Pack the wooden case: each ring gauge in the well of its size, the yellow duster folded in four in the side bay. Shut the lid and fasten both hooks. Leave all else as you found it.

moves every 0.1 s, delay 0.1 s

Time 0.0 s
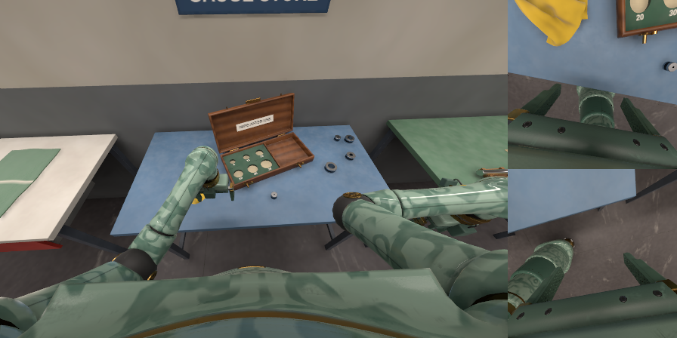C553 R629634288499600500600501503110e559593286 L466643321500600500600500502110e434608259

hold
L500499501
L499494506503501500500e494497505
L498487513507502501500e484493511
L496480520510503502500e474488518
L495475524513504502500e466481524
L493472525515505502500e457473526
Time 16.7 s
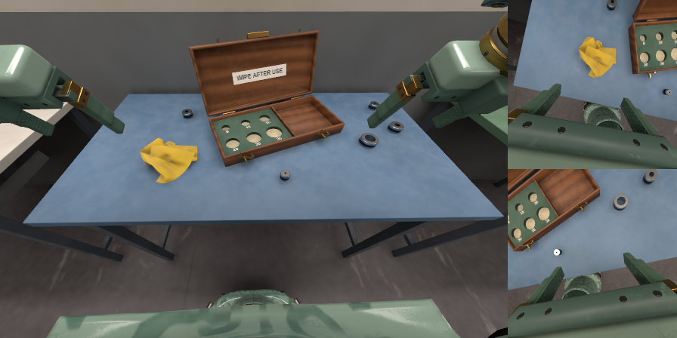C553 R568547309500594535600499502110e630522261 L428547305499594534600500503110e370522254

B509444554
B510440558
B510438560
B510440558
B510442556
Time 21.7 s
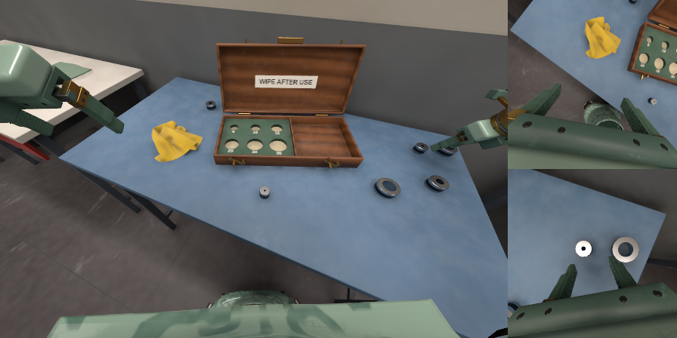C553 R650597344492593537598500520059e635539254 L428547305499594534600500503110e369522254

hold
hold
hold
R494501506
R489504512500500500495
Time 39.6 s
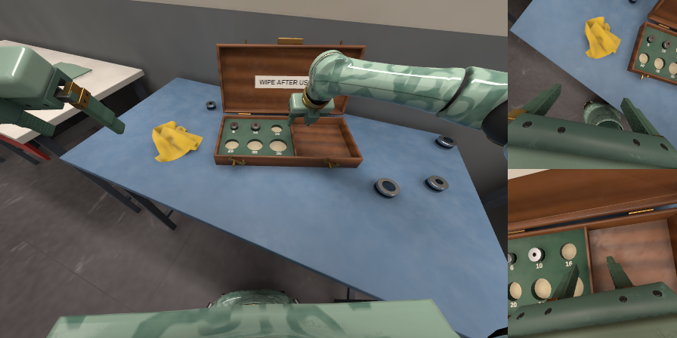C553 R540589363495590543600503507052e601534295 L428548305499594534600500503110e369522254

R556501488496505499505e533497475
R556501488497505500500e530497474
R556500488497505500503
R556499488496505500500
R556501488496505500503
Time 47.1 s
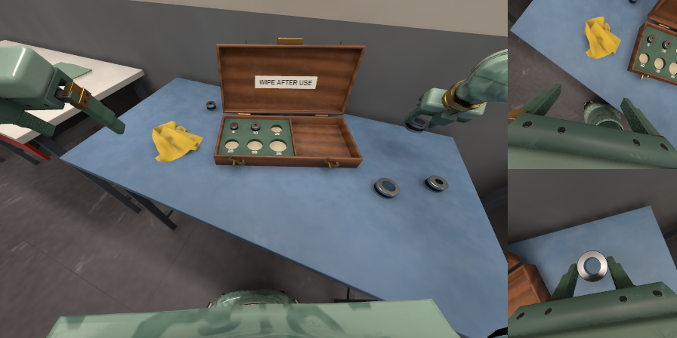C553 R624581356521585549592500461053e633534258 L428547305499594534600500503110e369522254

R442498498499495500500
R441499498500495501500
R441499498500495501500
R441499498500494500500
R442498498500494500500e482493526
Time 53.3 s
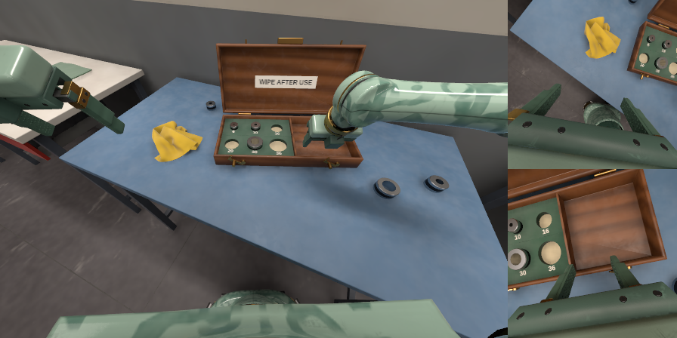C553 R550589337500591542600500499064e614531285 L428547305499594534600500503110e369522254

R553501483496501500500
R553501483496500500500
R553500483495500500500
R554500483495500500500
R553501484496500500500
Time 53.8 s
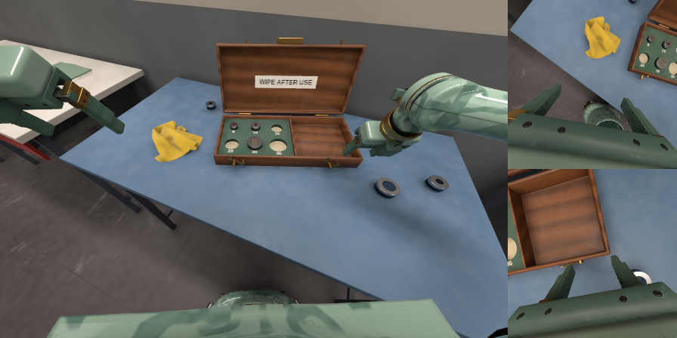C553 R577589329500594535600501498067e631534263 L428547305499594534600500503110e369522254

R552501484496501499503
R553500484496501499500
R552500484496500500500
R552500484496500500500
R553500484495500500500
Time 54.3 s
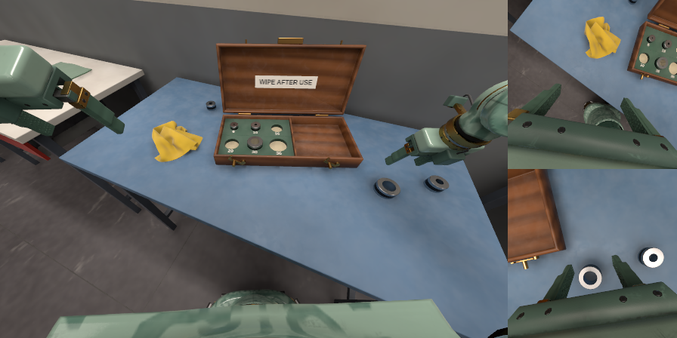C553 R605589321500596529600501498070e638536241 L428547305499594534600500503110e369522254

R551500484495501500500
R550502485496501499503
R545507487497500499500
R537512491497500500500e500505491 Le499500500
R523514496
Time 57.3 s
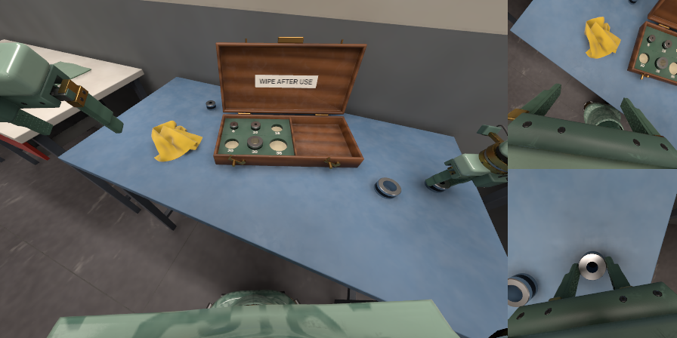C553 R636605315501598521600500498047e639538232 L428547305499594534600500503110e369521254

R498464499
R494452499
R481452502
R467460507
R455476511
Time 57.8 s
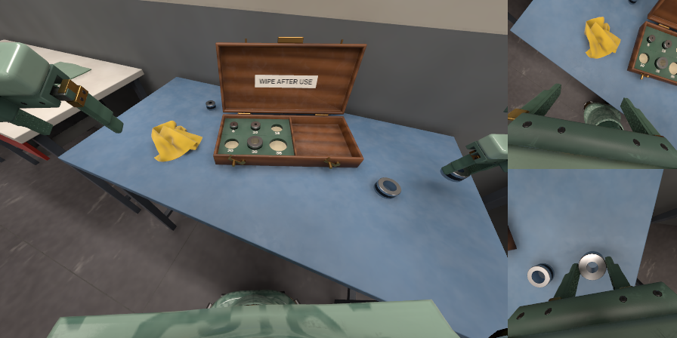C553 R633587315501598521600500498047e639536230 L428547305499594534600500503110e369521254

R447489514500500501500
R444497514e497495529
R443498514e495492532
R443497513e492490536
R444498513
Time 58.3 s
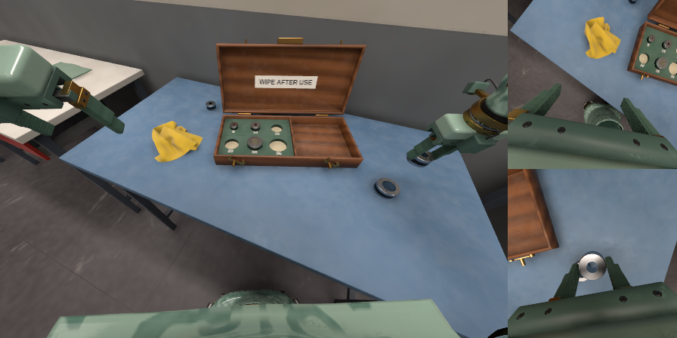C553 R606582322501598520600500498047e637535244 L428547305499594534600500503110e369521254

R444498514
R444499514
R445498513
R444498513
R445498514
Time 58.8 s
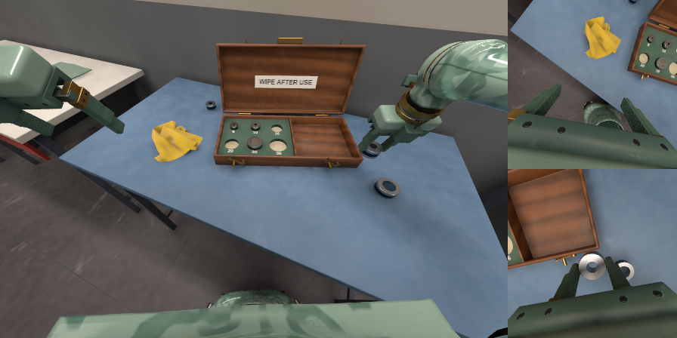C553 R577582328501598520600500498047e629530266 L428547305499594534600500503110e369521254

R444499514
R443498513e462489539
R445498513501500500500
R445498514
R445499513
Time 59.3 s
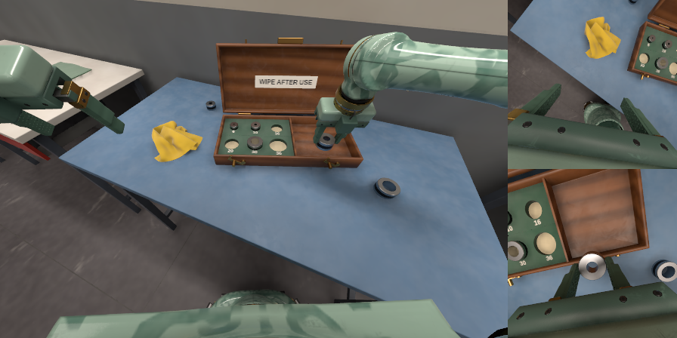C553 R547582336501598520600500498047e610525287 L428547305499594534600500503110e369521254

R445498513
R444498514
R444498514
R444498514
R444498514
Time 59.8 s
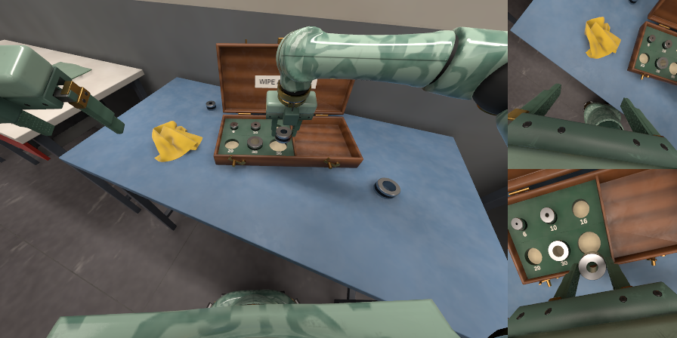C553 R518582343501598520600499497047e584524301 L428547305499594534600500503110e369521254

R444498514
R444498514
R447500513
R456509510
R469516508
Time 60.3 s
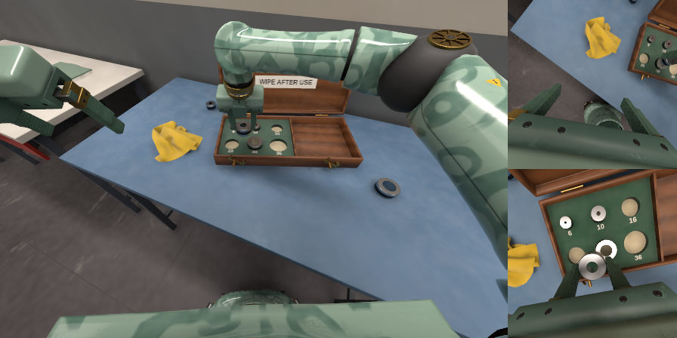C553 R489582350501598520600499497047e553526305 L428547305499594534600500503110e369521254

R484518505
R495514502
R500508501
hold
R501500500
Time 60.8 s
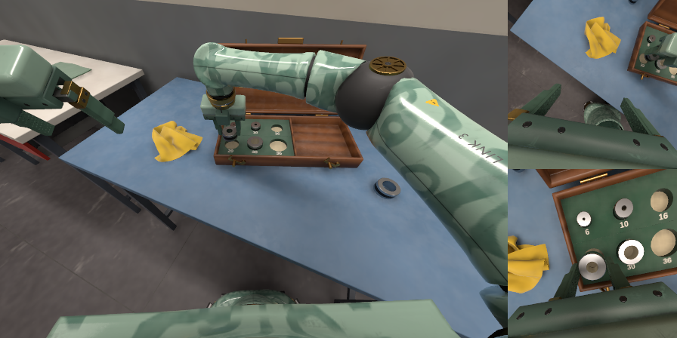C553 R480590352500598521600500498047e543532304 L428547305499594534600500503110e369521254

hold
hold
hold
hold
R501503499
R501509498
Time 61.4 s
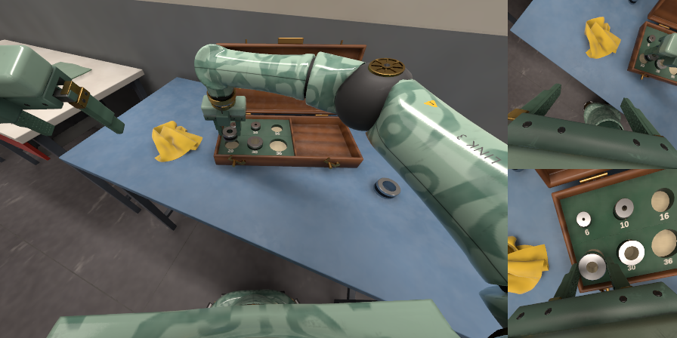C553 R480591352500598521600500498047e543532304 L428547305499594534600500503110e369521254

R501513498
R501514499
R501513499
R501511499
R500509499
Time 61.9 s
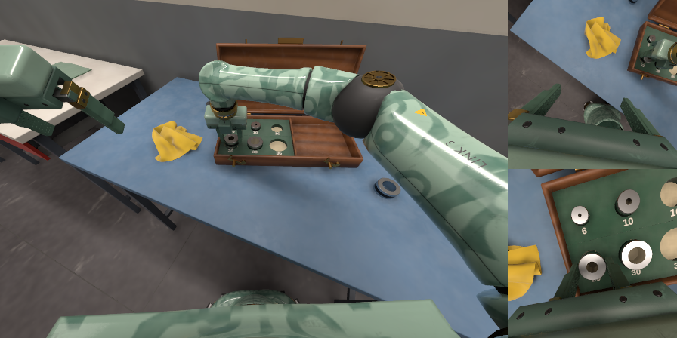C553 R481598352500598521600500498047e543536304 L428547305499594534600500503110e369521254

R501508499
hold
R501500499
hold
hold
R501501499500500499510
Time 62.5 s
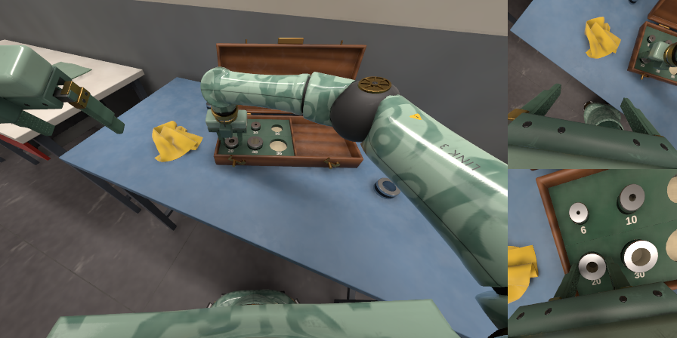C553 R481600352500598521600500498047e543538304 L428547305499594534600500503110e369521254

R501501499500500499508
R500500499
hold
R500495499
R500488500
R506478498
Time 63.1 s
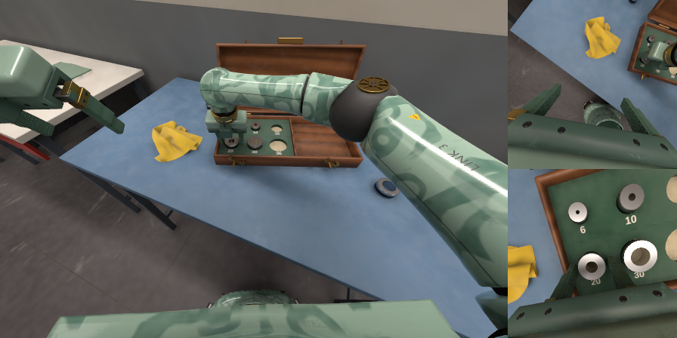C553 R481600351501598521600500498055e543538304 L428547305499594534600500503110e369521254

R517470494499500501500
R531473489498500501504
R544485484497500500500
R551496481497500500503
R553500480497500500500
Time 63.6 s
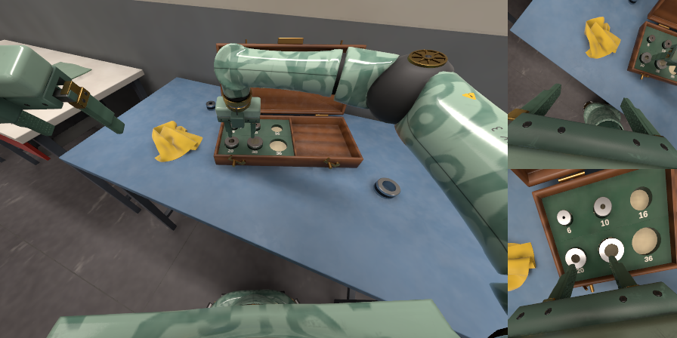C553 R493589348500598519600500498059e558530306 L428547305499594534600500503110e369521254

R555500480496500500503
R555500480496500499500
R555500480496500499500
R554500479496500500500
R554500480496500500505
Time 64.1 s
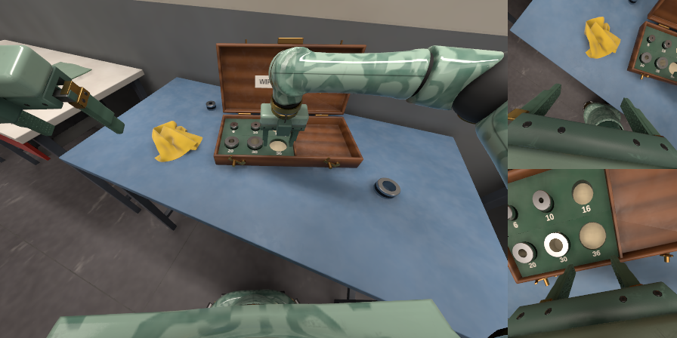C553 R521589338500599515600500498065e588528301 L428547305499594534600500503110e369521254

R554500480496500499500
R554501480496500499503
R555500479496500500500
R555500480496500500503
R555500480
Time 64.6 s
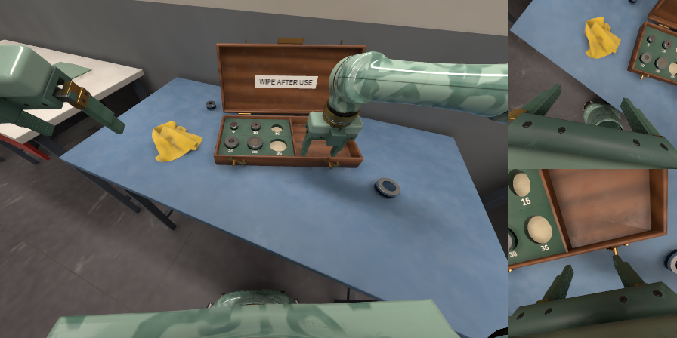C553 R549589328500600509600500498073e612529286 L428547305499594534600500503110e369521254

R554500480497500499503
R554500480496500499500
R554500480496500500503
R554501480496500500500
R551504481
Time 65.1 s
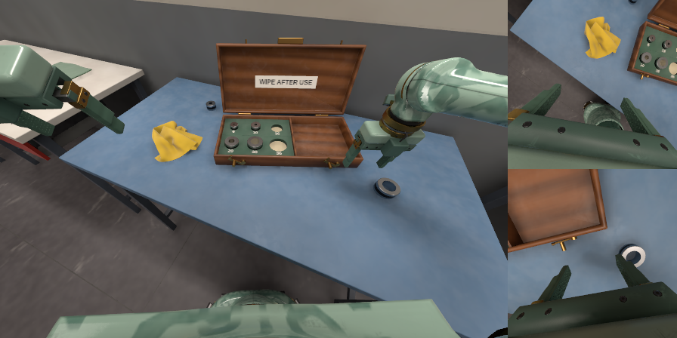C553 R577589318500600504600500498082e630532265 L428547305499594534600500503110e369521254

R544511483497500499500
R531515488
R517515494
R506511498
hold
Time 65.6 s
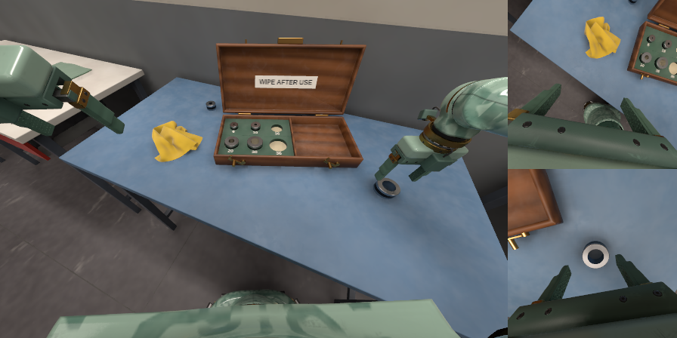C553 R596595312500600500600500498082e636535250 L428547305499594534600500503110e369521254

R501502499
hold
hold
R499499500
hold
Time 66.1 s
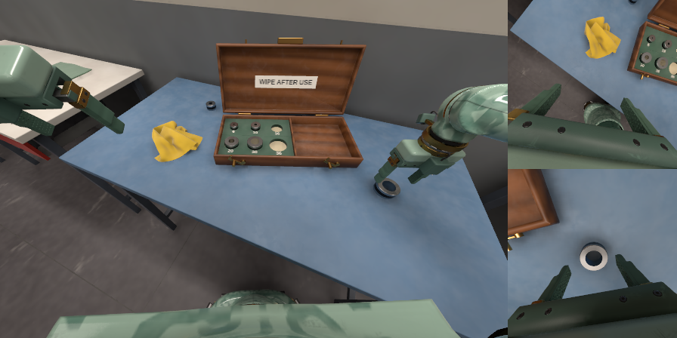C553 R596596311500600500600500498082e636536250 L428547305499594534600500503110e369521254

hold
hold
R501504499
R501510499500500500494
R501516499
R502519499
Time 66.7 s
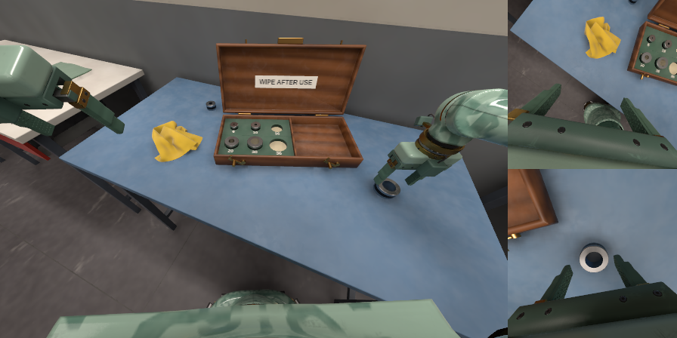C553 R596599311500600500600500498076e636536250 L428547305499594534600500503110e369521254

R502516499
R501511499
R500505499
R500502500500500500497
R500500500
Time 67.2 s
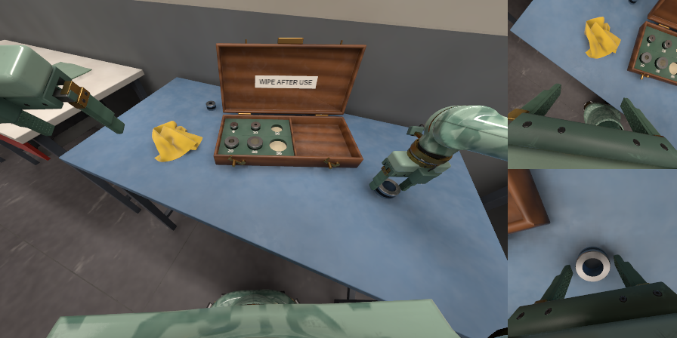C553 R597606311500600500600500498076e636538250 L428547305499594534600500503110e369521254

R500499500500500500476
R500499499
hold
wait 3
R500491500
R499481500
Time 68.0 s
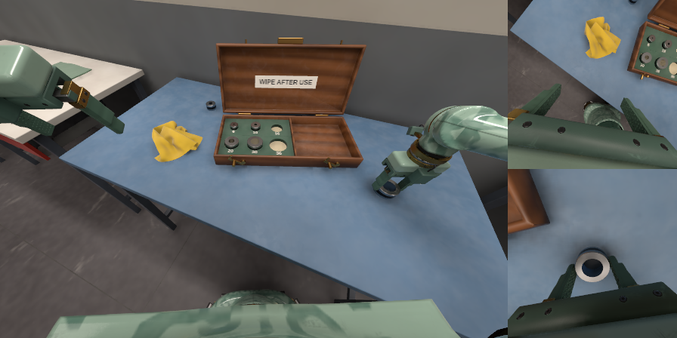C553 R597606311500600500600500498060e636538250 L428547305499594534600500503110e369521254

R498466501
R495454503
R483452509e496484514
R470461515
R459476522
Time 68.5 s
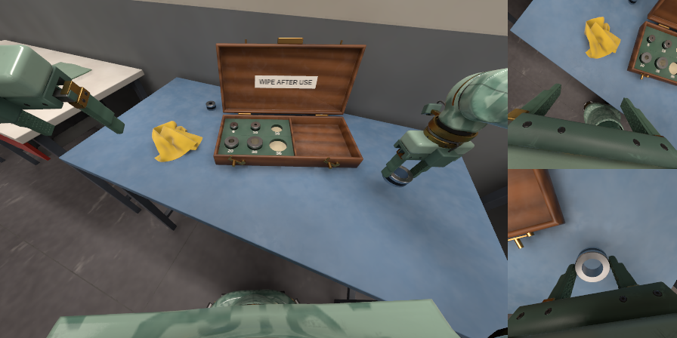C553 R594589313500600500600500498060e635534252 L428547305499594534600500503110e369521254

R452489525
R451496526
R450498526
R449498526
R450498526
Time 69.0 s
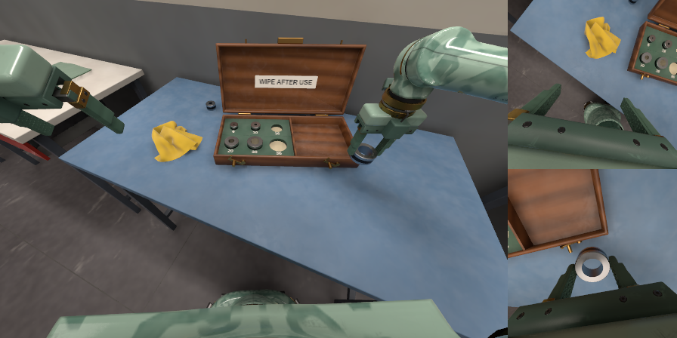C553 R570582325501600499600499498060e623527275 L428547305499594534600500503110e369521254

R450498526
R449499526
R450499526
R449499527
R450499527
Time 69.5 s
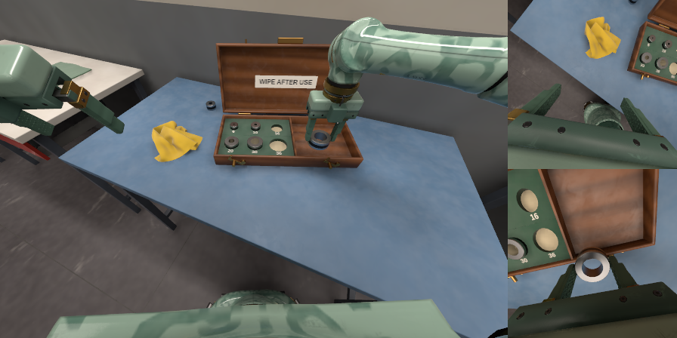C553 R544582339501600499600499498060e601525294 L428547305499594534600500503110e369521254

R453500525
R461508520
R472517514
R485518507
R495514503
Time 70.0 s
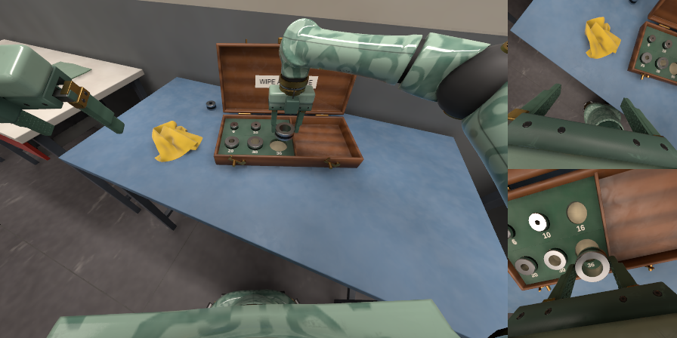C553 R522586350501600499600499498060e578528303 L428547305499594534600500503110e369521254

R500507500
R500502499
R500499500
hold
hold
